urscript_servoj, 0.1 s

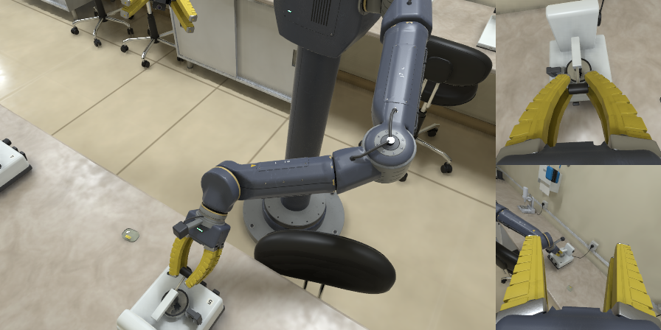R joints 79 59 -67 140 43 -45 -123, 541 -111 1303, 70 71 -7, 69 -65 32, 110. L joints 70 28 -87 78 50 -70 -87, 827 197 900, 71 8 -70, 12 -99 0, 23. Camera 1006 538 1711, -50 -42 -76, -65 76 0
servoj([1.3771, 1.0365, -1.1638, 2.4508, 0.7426, -0.7896, -2.1542]) # right
rq_move(0) # right
servoj([1.2244, 0.4917, -1.5271, 1.3614, 0.8646, -1.2290, -1.5169]) # left
rq_move(202) # left

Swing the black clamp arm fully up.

servoj([1.2669, 0.4892, -1.5161, 1.3467, 0.9442, -1.2485, -1.5630]) # left
rq_move(205) # left
